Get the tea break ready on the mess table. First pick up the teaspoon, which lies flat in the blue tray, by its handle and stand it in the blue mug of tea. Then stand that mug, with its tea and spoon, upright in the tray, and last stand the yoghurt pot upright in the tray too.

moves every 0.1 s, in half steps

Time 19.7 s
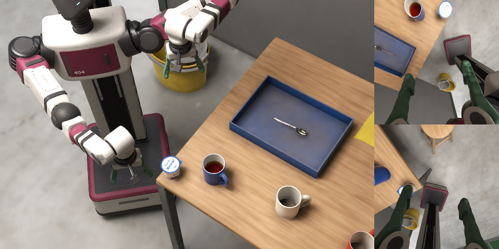C556 R425883457500600500401500486100e378846491 L468851532500600500401500486100e504811576

hold
L500500498
L500502492500498502500
L504508478496492507500
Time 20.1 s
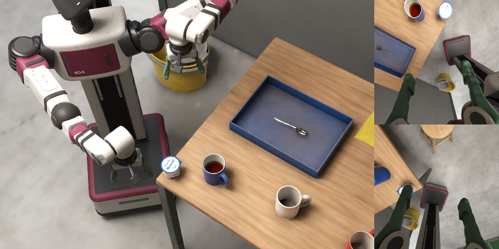C556 R425883457500600500401500486100e378845491 L468851530499600500401499485100e504810577

L507514465495486511500
L513520450495482513500
L522528439492478515500
L532536430488472515500
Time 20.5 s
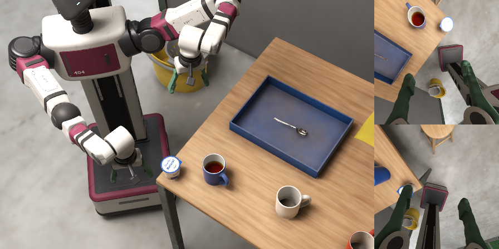C556 R425883457500600500401500486100e378846491 L472857519488599494405487471100e505813574

L548548424486466513500
L569560423487462511500
L588572430488458507500
L606582442488454499500e509522498
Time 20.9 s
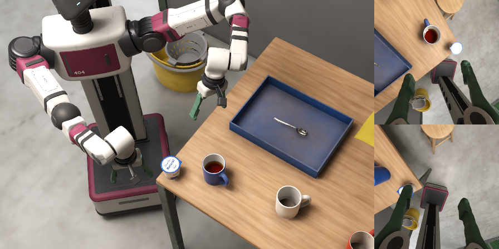C556 R425883457500600500401500486100e378846491 L489871504484597482419477446100e508819572

L622590459489454493500e510524502
L637596481491454487500e509528506
L647598507492456482500e506528508
L647594530496460476500e507524514
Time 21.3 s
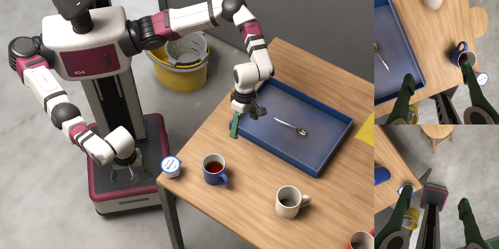C556 R425883457500600500401500486100e378846491 L519892502501596474439480423100e510825574

L644586551499464473500e504520516
L635574568501470471500e502516515
L623560577506474470500e504512517
L602544576507480473500e500508515
